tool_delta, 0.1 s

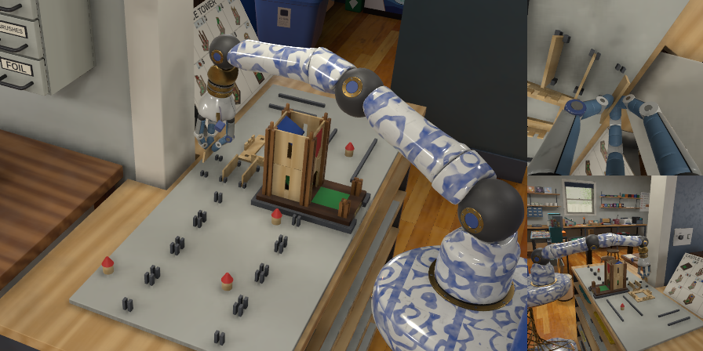R -85 913 1455, -13 99 6, -91 -15 39, 0, tips 0 -11 146, 5 3 145, -5 3 145. Base. Camera 991, 2 57 82, 100 -4 0

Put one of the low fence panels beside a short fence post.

R500496467501501500523t500522486i475485477m525485477 B500500500
